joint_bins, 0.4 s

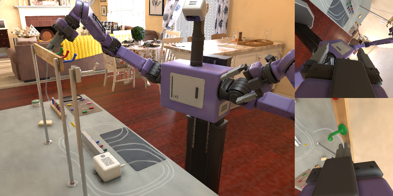R joints 137 51 80 76 -62 -106 -21, 608 -373 516, 69 -17 -71, 69 -16 71, 5. L joints 151 104 73 120 111 121 -156, 290 296 403, 1 -84 -54, 31 -51 80, 94. Torso joints 690. Base. Camera 1107 625 674, -70 -63 -35, -67 74 0

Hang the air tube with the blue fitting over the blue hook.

129 129 127 131 128 128 129 45 128 128 128 128 128 128 128 255 128 128 128 128
